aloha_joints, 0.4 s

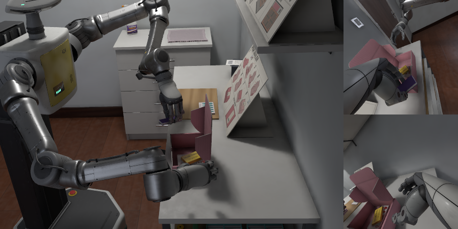R joints 44 46 -11 67 107 -73 10, 739 -300 926, -24 85 -47, 96 28 0, 64, tips 12 11 134, 25 91 135, 6 91 135, -11 91 132. L joints 103 47 -109 121 50 -37 75, 583 -20 931, 0 1 -100, -70 72 1, 23, tips 15 -29 134, 25 -68 135, 6 -68 135, -11 -63 131. Torso joints 653. Base. Camera 950 -1261 1659, -24 84 -48, 97 25 -5
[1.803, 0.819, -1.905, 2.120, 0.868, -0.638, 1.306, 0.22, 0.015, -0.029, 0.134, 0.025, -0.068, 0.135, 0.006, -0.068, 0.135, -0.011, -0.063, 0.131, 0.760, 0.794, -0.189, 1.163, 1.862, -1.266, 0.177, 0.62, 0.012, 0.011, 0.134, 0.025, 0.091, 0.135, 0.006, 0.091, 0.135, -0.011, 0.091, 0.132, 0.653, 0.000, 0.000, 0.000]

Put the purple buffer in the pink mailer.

[1.837, 0.581, -1.874, 1.868, 1.001, -0.615, 1.278, 0.08, 0.014, -0.045, 0.130, 0.024, -0.059, 0.132, 0.006, -0.062, 0.133, -0.011, -0.063, 0.131, 0.760, 0.795, -0.190, 1.166, 1.862, -1.265, 0.179, 0.62, 0.012, 0.010, 0.134, 0.025, 0.091, 0.135, 0.006, 0.092, 0.135, -0.011, 0.092, 0.132, 0.653, 0.000, 0.000, 0.000]
